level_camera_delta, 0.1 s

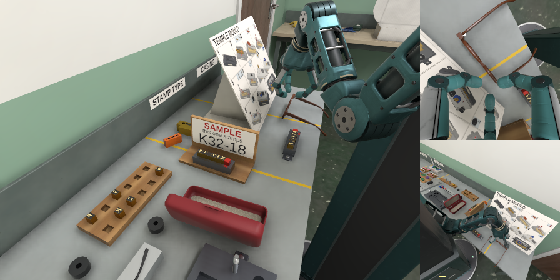R 255 315 676, 0 100 -1, -3 -1 -100, 31, tips 0 -24 136, 21 12 136, -21 12 136. Base. Camera 395, 0 59 81, 100 0 0

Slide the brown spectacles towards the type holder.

R511519526501500500499t500500500i500499500m500500500 B500500500
